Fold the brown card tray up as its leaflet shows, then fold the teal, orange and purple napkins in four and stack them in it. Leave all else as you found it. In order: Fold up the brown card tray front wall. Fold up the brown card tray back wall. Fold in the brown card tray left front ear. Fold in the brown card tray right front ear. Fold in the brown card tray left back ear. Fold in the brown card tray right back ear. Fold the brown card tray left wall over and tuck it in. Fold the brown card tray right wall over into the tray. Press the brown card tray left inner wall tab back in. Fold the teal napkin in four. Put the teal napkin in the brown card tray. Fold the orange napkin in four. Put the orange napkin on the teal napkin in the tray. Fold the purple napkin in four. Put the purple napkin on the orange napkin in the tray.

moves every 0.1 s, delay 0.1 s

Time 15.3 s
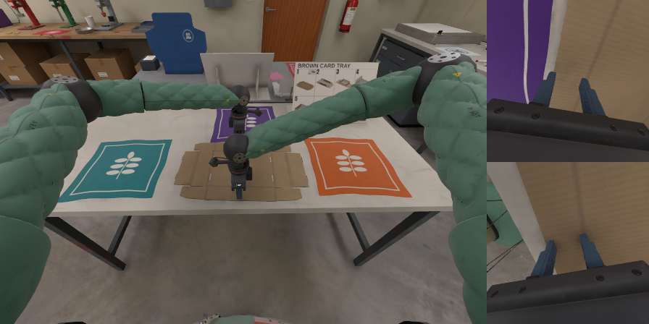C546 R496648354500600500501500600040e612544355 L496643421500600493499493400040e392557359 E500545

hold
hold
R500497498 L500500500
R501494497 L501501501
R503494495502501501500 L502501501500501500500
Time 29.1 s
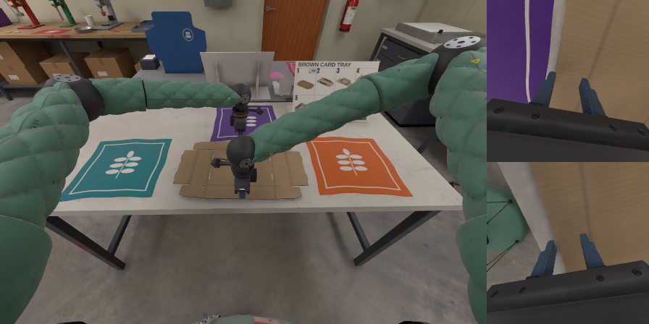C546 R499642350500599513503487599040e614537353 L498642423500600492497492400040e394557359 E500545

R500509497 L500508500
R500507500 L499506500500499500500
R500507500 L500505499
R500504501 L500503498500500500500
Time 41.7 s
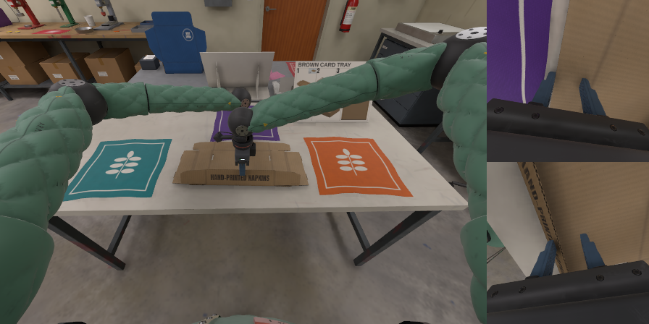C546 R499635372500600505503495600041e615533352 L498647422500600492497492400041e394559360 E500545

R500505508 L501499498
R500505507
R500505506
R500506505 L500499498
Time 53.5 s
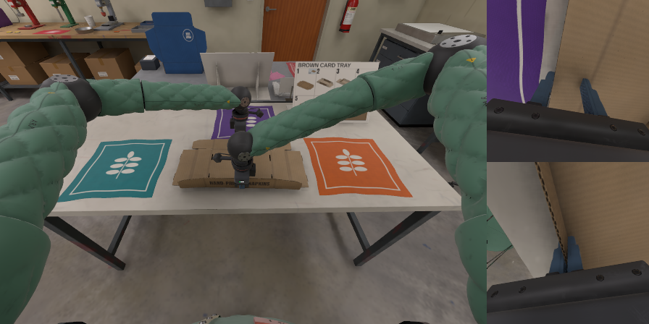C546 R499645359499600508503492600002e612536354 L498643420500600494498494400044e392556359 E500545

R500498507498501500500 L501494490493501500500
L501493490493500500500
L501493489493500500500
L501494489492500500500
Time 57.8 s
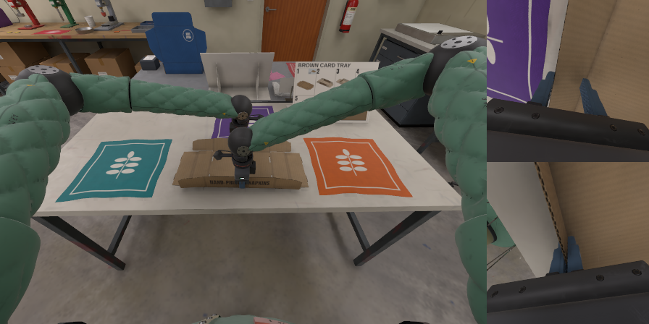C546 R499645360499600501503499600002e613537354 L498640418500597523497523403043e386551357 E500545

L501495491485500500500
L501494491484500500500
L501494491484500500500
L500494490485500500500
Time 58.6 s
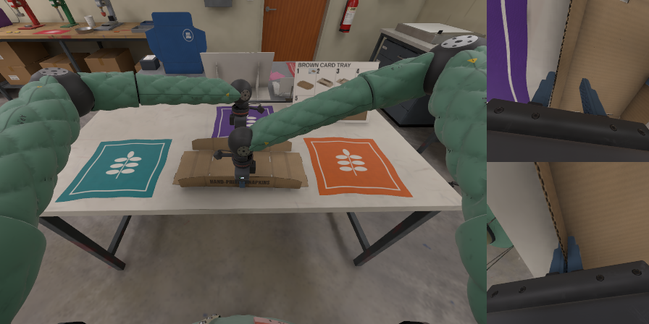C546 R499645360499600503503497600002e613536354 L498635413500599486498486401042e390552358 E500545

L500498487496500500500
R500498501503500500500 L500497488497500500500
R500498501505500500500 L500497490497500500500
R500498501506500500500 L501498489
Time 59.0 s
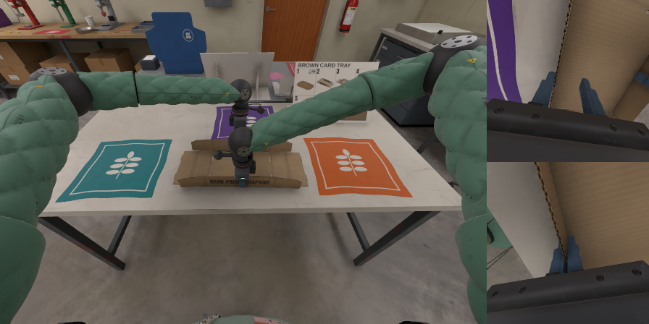C546 R499645360499600504503496600002e613536354 L498634409500598482497482402042e389552358 E500545

R500498501506500500500 L501499488
R500498501506500500500 L500500487
R499498501505500500500 L500501488
R499498500505500500500 L500502488
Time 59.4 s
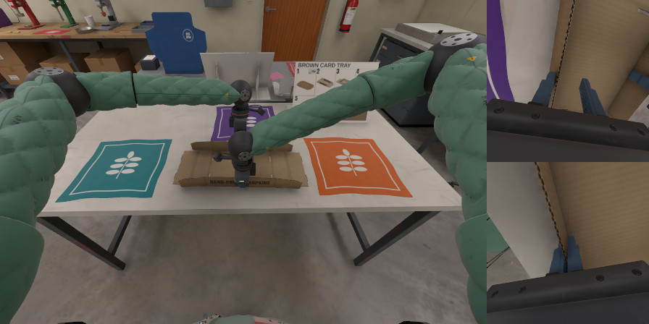C546 R499645361500599512503488599002e612535354 L498633404500598480497480402041e388552357 E500545

R500498500505500500500 L500502488
L500503488
L500504489
L501505490
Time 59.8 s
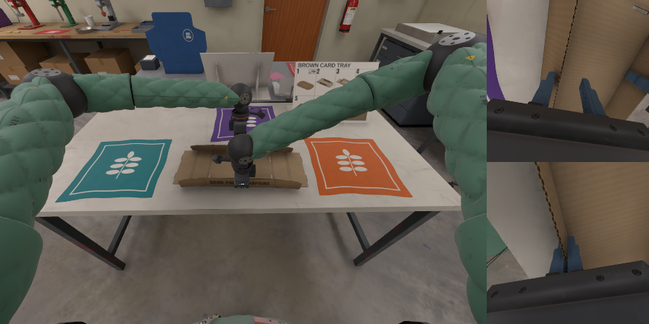C546 R499645360500599516503484599002e612535354 L498635401500598480497480402041e387552357 E500545

L501505491
L500506492
L500506493
L500505494
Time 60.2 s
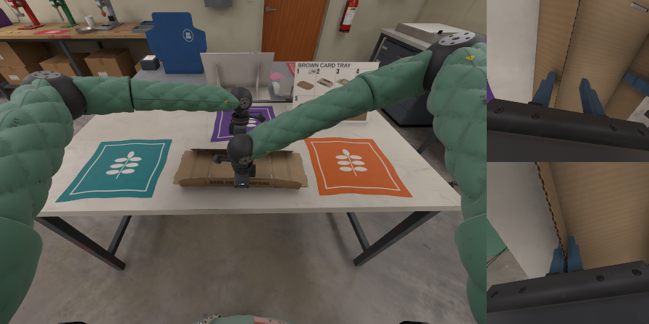C546 R499645361500599517504483599002e611535354 L498637398500598480497480402041e386554357 E500545

L500506495
hold
hold
hold
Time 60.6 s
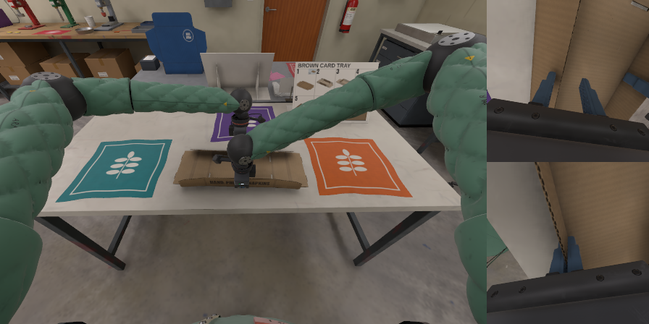C546 R499645361500599517504483599002e611535355 L498638397500598481497481402041e385554357 E500545

L500504496
hold
hold
hold
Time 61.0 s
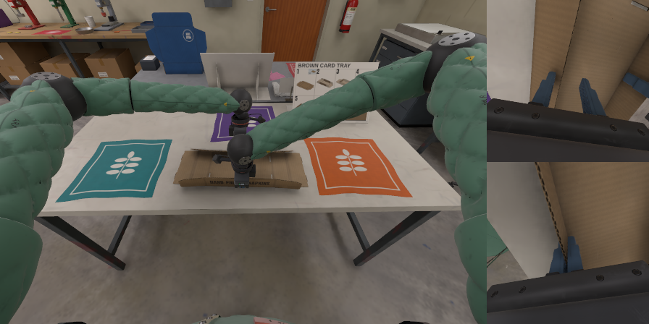C546 R499645361500599517504483599002e612535355 L498638397500598481497481402041e385554357 E500545

hold
hold
hold
hold
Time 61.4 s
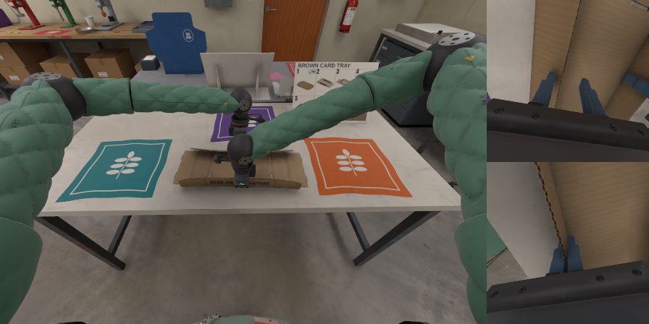C546 R499645361500599517504483599002e612535355 L498638397500598481497481402041e385554357 E500545

hold
L501500500
L501496504
L500493507
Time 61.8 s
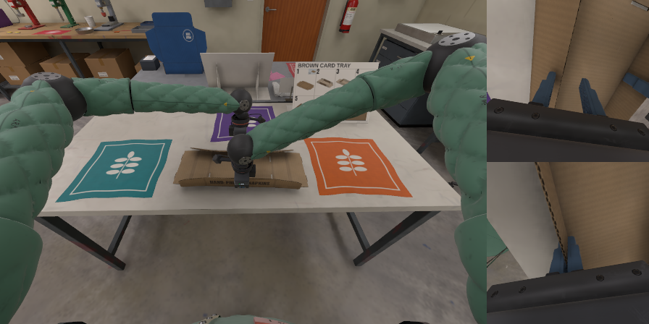C546 R499645361500599517504483599002e612535355 L498637398500598480497480402041e386554357 E500545

L500492510
L500491513501500500500
R500498499501500500513 L500493515502500500500
L500495516502500500500
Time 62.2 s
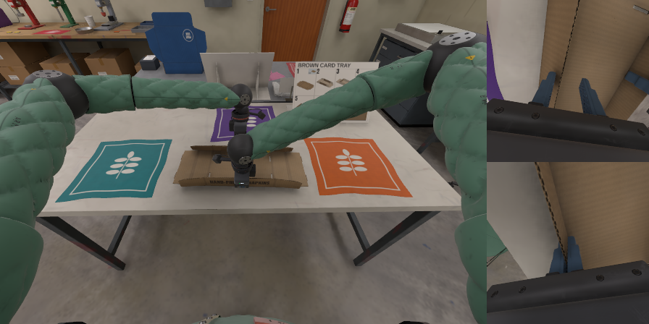C546 R499645361499599517503483599002e612535354 L498635402500598480497480402041e387553357 E500545

R500499499500500500528 L500497516502500500500e511502505
L500500517e512503505
L500501516e512506505
L500501509e510507504
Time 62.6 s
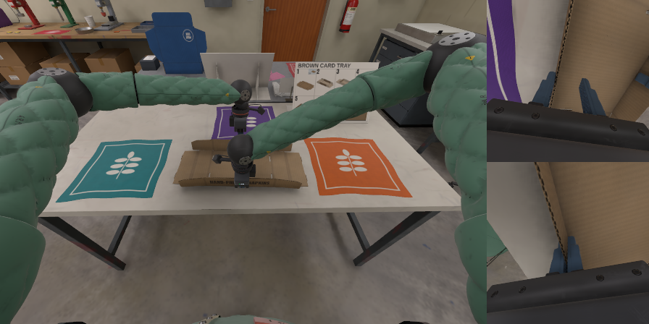C546 R499645361499598517503483598012e612535354 L498634411500598483497483402041e391552359 E500545

hold
hold
hold
hold
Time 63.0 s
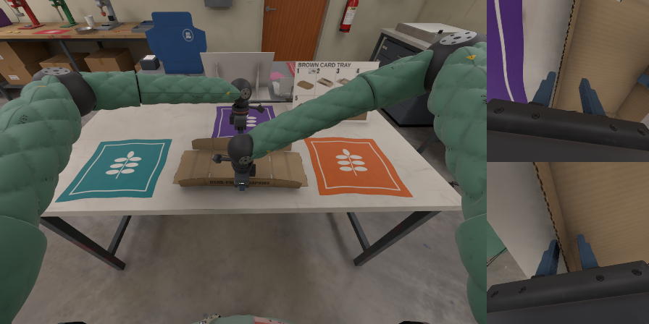C546 R499645361499598517503483598030e612535354 L498634412500598483497483402041e391552359 E500545

hold
R506496499501500500503 L498491500
R512492498501500500506 L495483500
R514490497 L494479500
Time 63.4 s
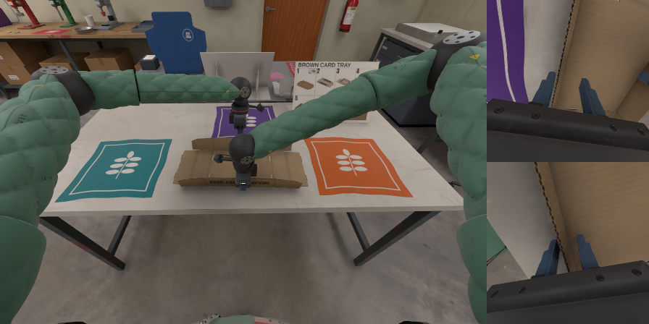C546 R500644361499598518503482598035e613534353 L497632412500599483497483402041e391552358 E500545

R514491497501500499504e512494494 L493480498
R514491497e511494494 L485485492502500500500
R514491498501500500500e513496493 L474491484505500500500
R514494498 L469494480506500500500
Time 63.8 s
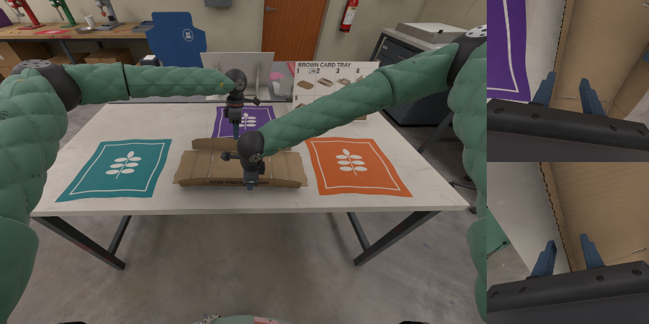C546 R507640360500598519503481598040e618531350 L491625411500599485497485401041e385548356 E500545

R515497497 L469495479506500500500
R517499498500501500500 L470496481505499500500
R521499499500502500500 L470495481505499500500
R524499498 L470495480505500500500
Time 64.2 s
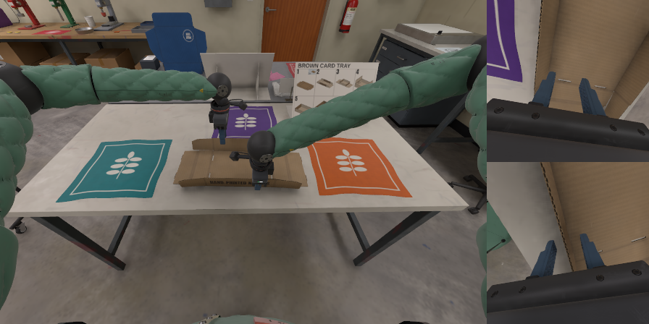C546 R515640360500598519505481598040e629531345 L476624401500600495498495400041e366545346 E500545

R526499497500501500500e522501486 L471495478506500500500e473497480
R527498497500502500500e524500484 L476499469506499500500
R527498498500502500500e523501484 L480502459506498500500
R526499497e523502484 L483503456506498500500
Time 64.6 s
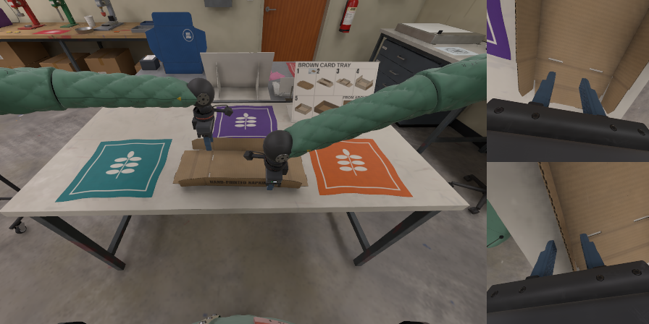C546 R527639359500598519507481598040e640530337 L465623388501600505499505400041e351543336 E500545

R526499498500501500500e521503484 L483504456505498500500
R525499499500502500500e521503484 L482505455505498500500
R523498499e518503485 L482504455506498500500
R519499498500501500500e515503487 L482505455506498500500
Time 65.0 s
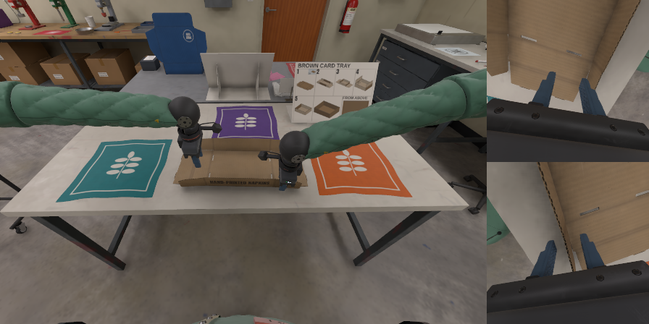C546 R536640359500598519509481598040e647530331 L458626372501599513502513401041e342544327 E500545

R515499498 L484505458505498500500
R508499498 L490509476503499500500
L497514494
L500518503
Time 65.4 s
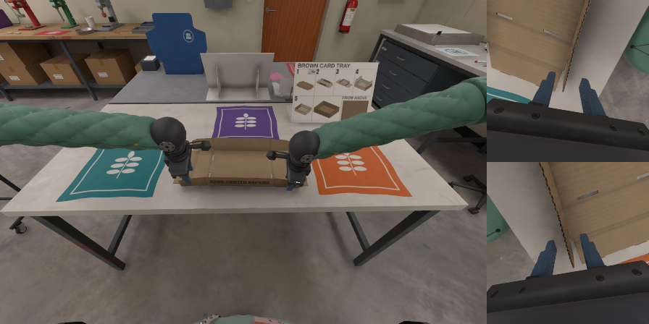C545 R542639359500598519509481598040e654531327 L452629359501598520504520402041e333547318 E500545

L501520504
L501518503
L500513502e505505506
L500507500
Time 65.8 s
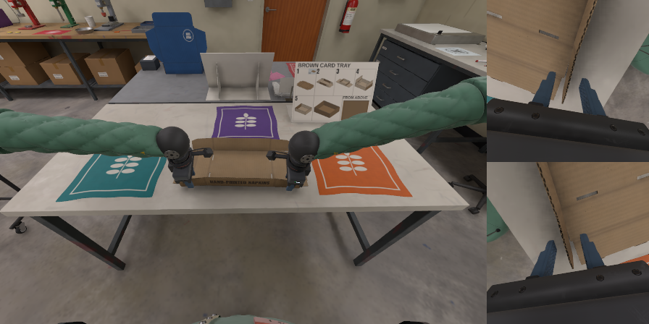C546 R542639358500598519509481598040e653531326 L452639361501598519504519402041e334551319 E500545

hold
hold
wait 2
R500499499500500500460 L501499499500500500460
hold
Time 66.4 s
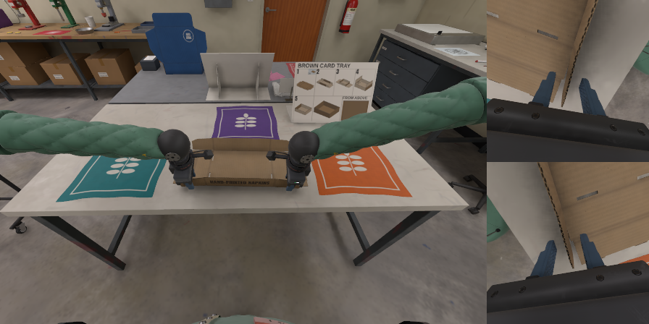C546 R542640358500598519509481598040e653531326 L452639361501598519504519402037e334552320 E500545

hold
L500498499
hold
hold
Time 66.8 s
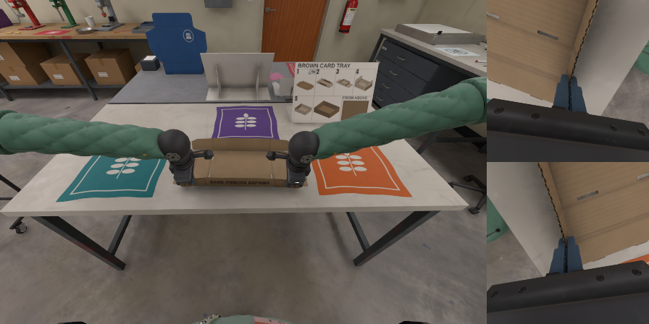C546 R542640358500598519509481598002e653531326 L452639361501598519504519402002e335552320 E500545

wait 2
R501498501500498499500 L500499500500502500500
R501498502500494499500 L500498502500506501500
R501498503500491498500 L500498503500509502500
R501498504500490498500 L500498504500511502500
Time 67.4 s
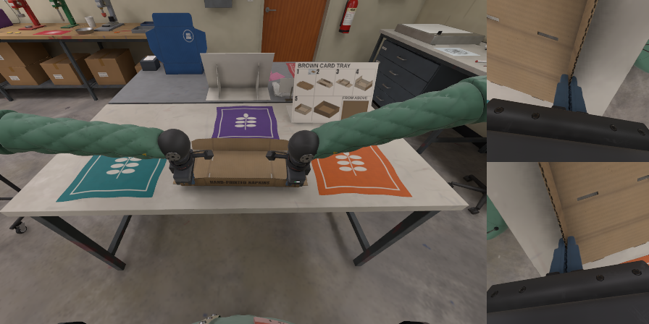C546 R542639359500598519505481598002e653530326 L452639361501598519500519402002e335551320 E500545

R500498505500488497500e499505503 L500497504500513503500
R500497506500485497500e502512501 L500497505501515503500
R500497506500484497500e500508502 L501497506501516503500
R499498506500482496500e496499505 L502497507500517504500
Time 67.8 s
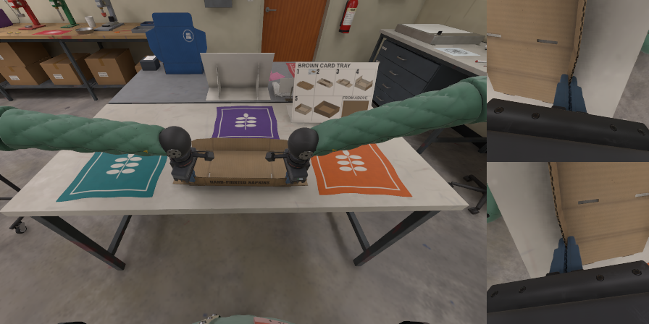C546 R542639362500598519486481597002e654532326 L453639364501598519480519404002e335550321 E500545

R499497507500481496500e492495506 L502497506500518504500
R498497506500482496500e491494507 L502498505500518504500
R497497506501483496500e492494507 L503498506500518504500
R497497506501483496500e492495507 L503497506500518504500
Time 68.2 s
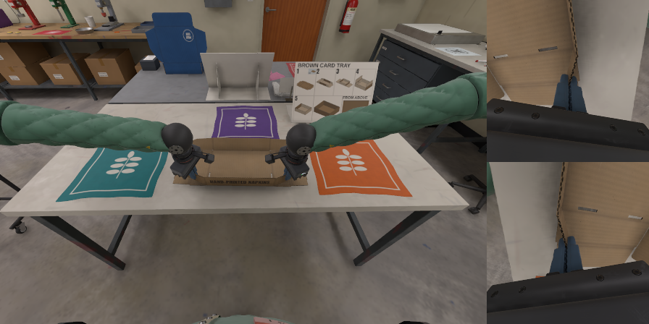C546 R541638365500598519456483588002e651529328 L454638367501598519451517414002e338547323 E500545

R497497506500482496500e489495508 L504497505500518504500
R496497506500482496500e490494508 L504497505500518504500
R495498505500482496500e488495509 L505498505500518504500
R495498505500482496500e488495509 L505498504500518504500
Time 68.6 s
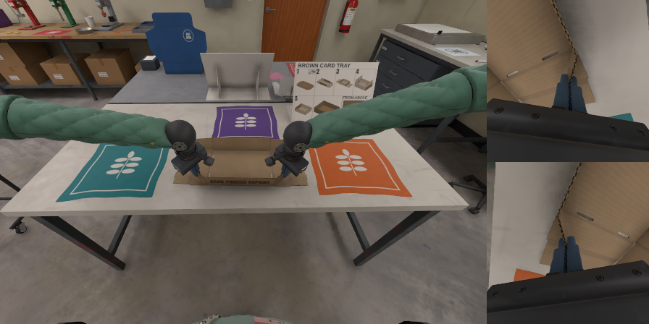C546 R539637368500598519436485576002e648527330 L456637369501598519432515428002e340545325 E500545

R495498504501482496500e490495508 L506498504500518504500
R494498503501482496500e490496508 L506497503500518504500
R494497503500482496500 L506497502500518504500
R494497503500482496500e493506507 L507498502500518503500e510495510
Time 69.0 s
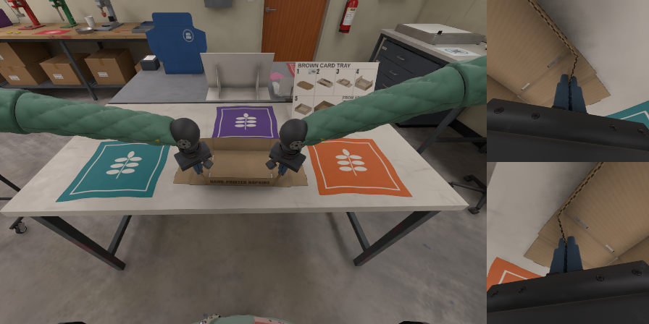C546 R536637370500598519417489555002e645524332 L458637372500598519414510450002e343542328 E500545

R493498503500481496500e497515507 L507498502500518503500
R493499502500482497500 L507498502500518504500
R493499502501482497500 L508498502500518504500
R493498501501482496500 L508498501500518504500
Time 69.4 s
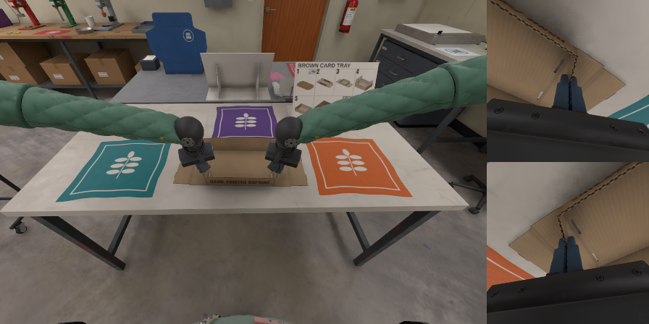C546 R533637371500598519404495528002e642526335 L461637373500598519403505478002e347539332 E500545

R493498500500483496500 L507498499500518503500
R493498500500484497500 L506499499500516503500
R494499499500486498500 L506499499500514503500
R495499499500488498500 L505499499500511502500e509497507
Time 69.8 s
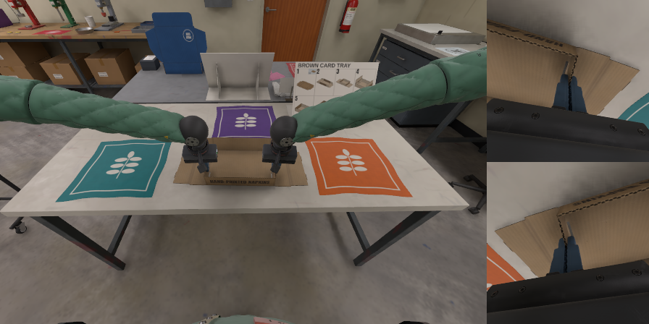C546 R530636372500598519400499505002e639525337 L464637373501598520400501500002e350538333 E500545

L503499499500506501500
R499499499500498500500
R500499498 L500499498500501500500
hold
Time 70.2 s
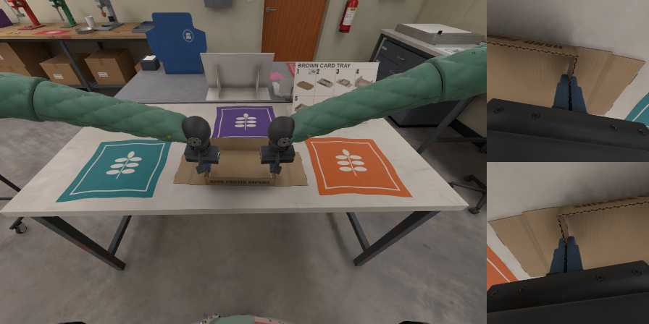C546 R529637372500598519400501495002e638524338 L466637373501598519401499511002e351537335 E500545

L500498499
R500498499501498500500 L501498499500501501500
R498499499501493499500 L503499499500507502500
R495499498500487498500 L506499498500513503500
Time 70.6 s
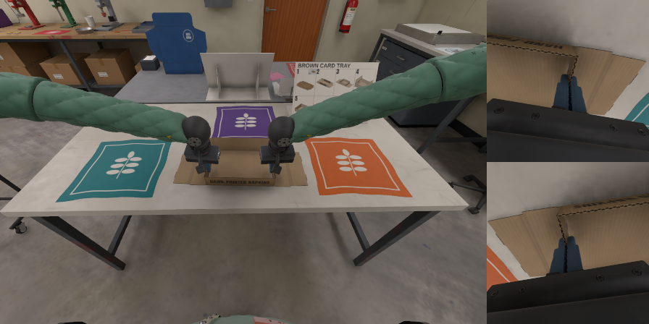C546 R529637372500598519400502494002e638524338 L466637373501598520401498512002e351536335 E500545

R493499498500483497500e487496507 L507499498500516503500
R492499497500482497500 L507499497500518503500
R492499497500482497500 L507499496500519504500
R492499496500482497500 L508499496500518504500e512495509
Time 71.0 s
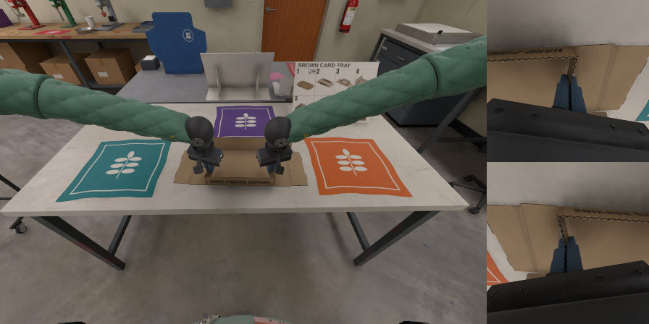C546 R525637371500598519405507468002e633521340 L469637372501598520407493537002e355534337 E500545

R493499496500482497500 L508499495500518503500e510495507
R493499495500482497500 L507499495500518503500
R493499494500482497500 L507500495500518503500
R494499494500483497500 L506500495500517503500
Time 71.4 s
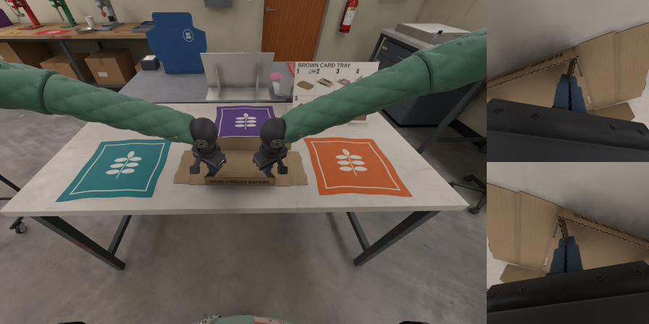C546 R522637370501598519416511446002e630519342 L471637371500598520419489558002e358532339 E500545

R494500494500485498500e491498505 L505500495500515503500
R496499495500488499500 L504499495500512502500
R497499496500491499500 L503499496500509502500
R498499497500495500500 L502499497500505501500
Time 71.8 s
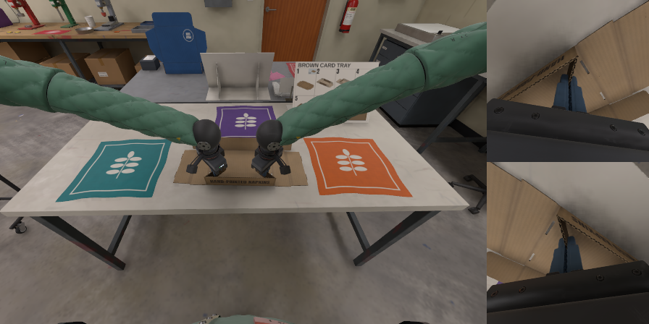C546 R520637368501598519432515428002e626517343 L474637369500598520436485576002e360530341 E500545

R499499498500497500500 L502499498
hold
L501499499
hold
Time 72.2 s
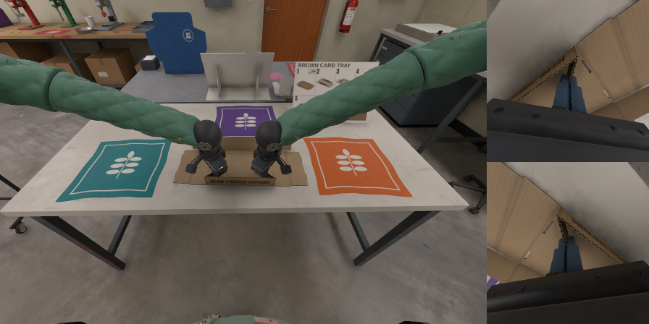C546 R520637368501598519435515425002e626517343 L474637369500598520439485578002e361530341 E500545

hold
R501498501500505502500 L499498500500496499500
R503498503500510503500 L498498502500490498500
R505498503501514504500 L497498503500486497500
R506498503501517504500 L495498504500484496500e497506498
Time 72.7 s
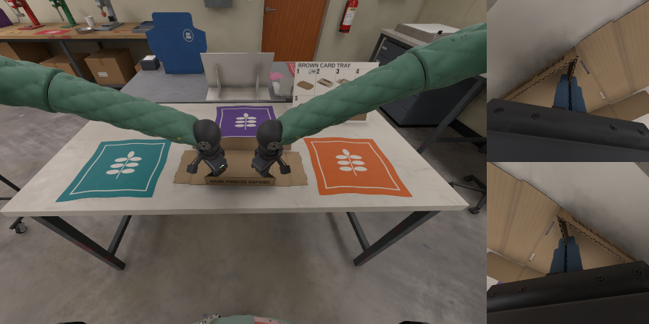C546 R521637369501598519426513435002e628518343 L473637370500598520429486569002e359532340 E500545

R506497504500518504500 L494498504500482496500
R507497504500518504500e509506497 L494498504500482496500
R507498502500518504500e507507498 L494498503500482496500
R507498502500517504500e509508497 L493498502500482496500
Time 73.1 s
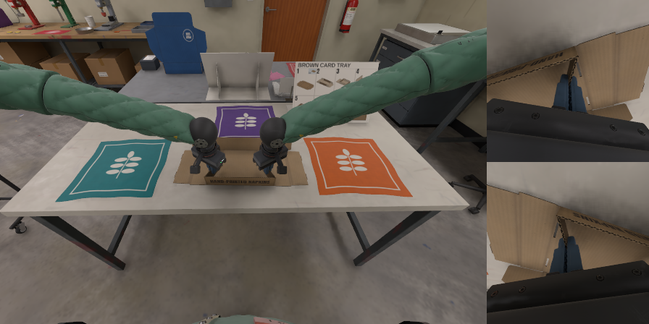C546 R523637371501598519411510455002e630519341 L471637372501598520414491550002e357533338 E500545

R508498502500517504500e509509497 L493498501500483497500
R509498501500518504500e510508496 L493498501500482497500
R509498500501518504500 L493498501500482496500
R508499500501517504500 L493499500500483496500
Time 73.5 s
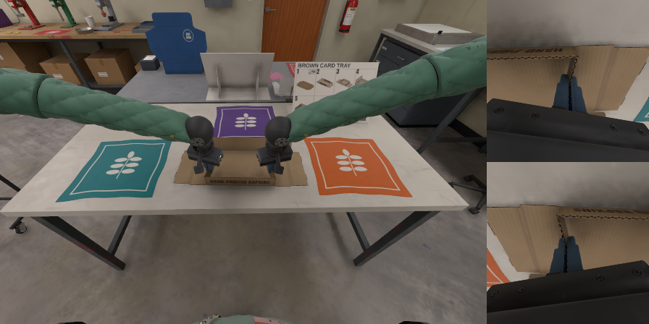C546 R527637372501598519402504481002e635522339 L467636373500598519403496524002e354535336 E500545

R508498500500517504500 L492498500500483497500
R508498499500517504500 L492499499500483497500
R508499498500515503500 L493499499500485497500
R507499498500513503538 L494499499500487498538
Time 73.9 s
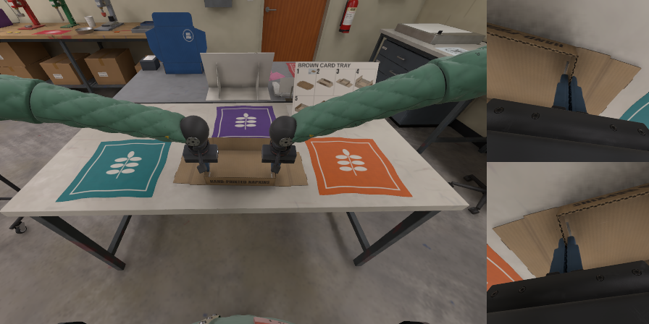C546 R530636372500598519401498510002e640525336 L464636373501598520400502496002e349538333 E500545

R504499499500507502500 L497499499500493499500e501501501
Re497500502
L500498499500500500500
hold
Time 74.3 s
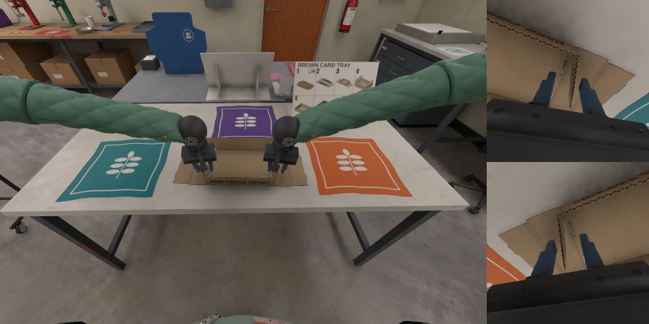C546 R531636372500598519401497516040e641526335 L463636373501598520401503489040e348538332 E500545

hold
hold
L501499499
hold
hold
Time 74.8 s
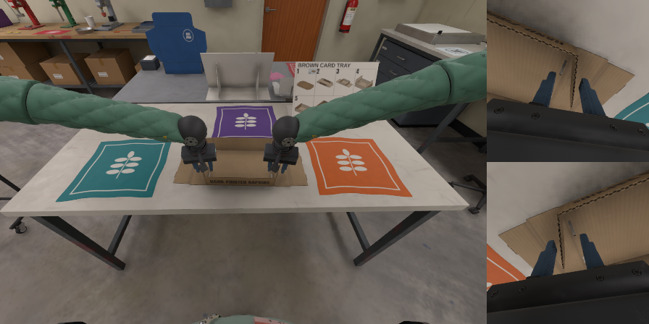C546 R531636372500598519401497516040e641525335 L463636373501598519401503489040e348538332 E500545

hold
R500488496 L500487496
R500476494 L500476494
R501471493 L500471493
R501473495500501500500 L500473495500499500500
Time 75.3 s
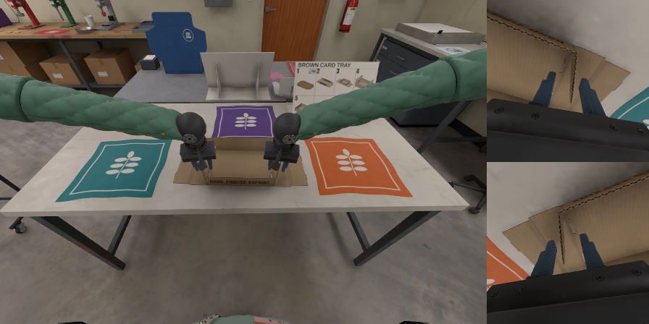C546 R531632371500598519401497516040e642523333 L463632372501598519401503489040e347536331 E500545

R502483503498507499500 L499483503498494500500
R504493513497512499500e491498506 L497493513496488500500
R504499518496514500500e491501507 L496499518496486501500
R505500519496516500500e492503508 L496500519496485501500e513499510
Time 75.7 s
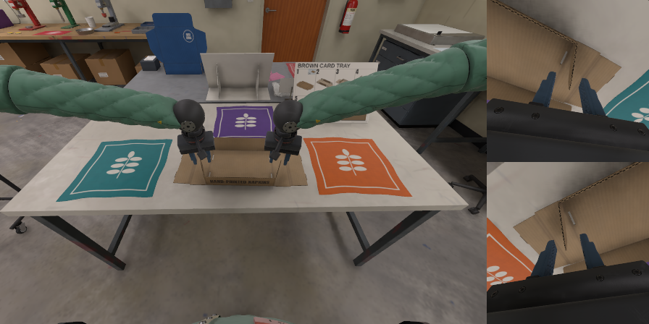C546 R533624374503599516404498528040e642519333 L462625375498599516403502477040e348533332 E500545

R506500517496516499500 L496500518496484501500
R506499515496515499500 L496499517496484501500
R505499516496516500500 L496499516496484501500
R505500518496516500500 L496499517496484501500
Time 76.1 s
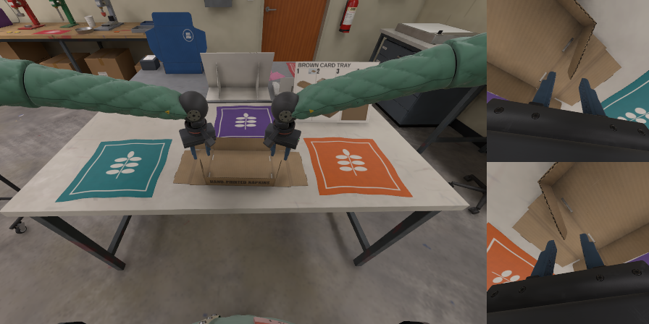C546 R535625380506599509412501547040e640519334 L460625382494599509410499457040e351532333 E500545

R505501517496515499500 L496500518496485501500
R505500518495516499500e488505510 L496500519496484501500
R504500517496516500500e490506509 L496500517496484500500
R504499517496515500500e490507509 L496499516496485500500
